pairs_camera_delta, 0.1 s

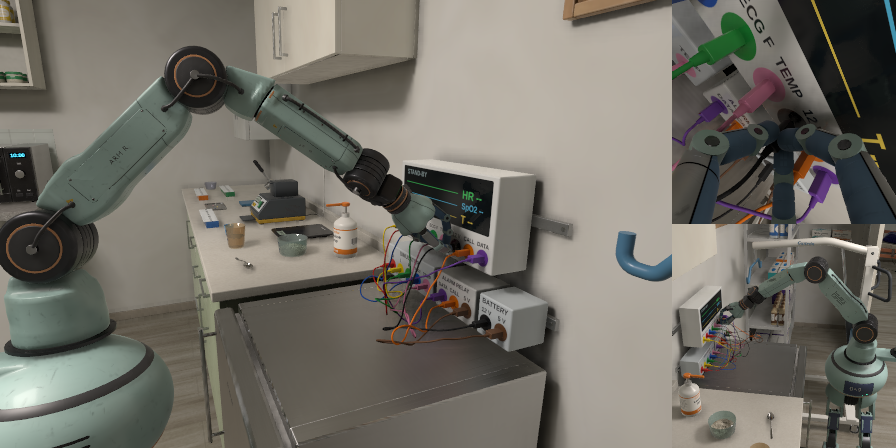R 241 40 928, 72 56 41, 61 -22 -76, 5, tips 0 -13 146, 3 1 141, -13 7 146. Base. Camera 483, 0 -97 -24

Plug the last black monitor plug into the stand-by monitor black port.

position x=+1 y=+0 z=+0 rotation rx=+0.1 ry=+0.0 rz=+0.0 grip=+6 thumb thumb_x=+0 thumb_y=-4 thumb_z=+0 index index_x=+3 index_y=+3 index_z=+1 middle middle_x=-3 middle_y=+1 middle_z=+0 | base forward=+0 left=+0 turn_left=+0.0
